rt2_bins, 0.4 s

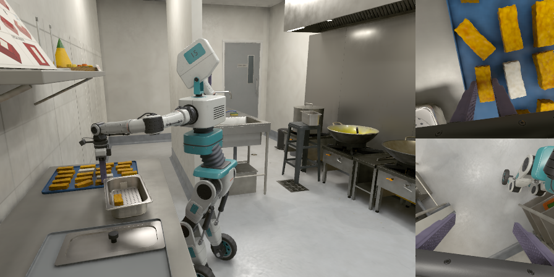R 233 -452 423, 0 0 -100, 0 100 0, 128. L 321 583 30, 0 0 -100, 67 -75 0, 33. Base. Camera -719 1567 555, 41 -88 -23, -91 -42 -1

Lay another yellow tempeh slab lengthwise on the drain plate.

0 128 128 128 128 128 128 0 126 128 158 128 128 128 193 128 128 128
